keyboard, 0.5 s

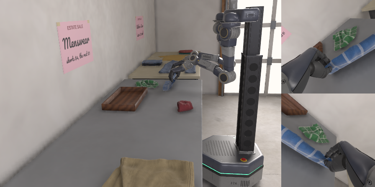R 278 518 2196, -28 96 5, -94 -28 17, 0, tips 16 42 123, 22 55 125, 4 54 124, -12 50 122, -27 52 109. L 234 518 1975, -28 96 6, 94 28 -20, 0, tips 15 -42 123, 21 -56 125, 4 -53 124, -13 -49 122, -28 -51 109. Base. Camera 1357, -2 30 95, 100 5 0

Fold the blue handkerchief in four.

R> d22 f20 s4 i1 j8 L> d23 f20 s4 i2 j8
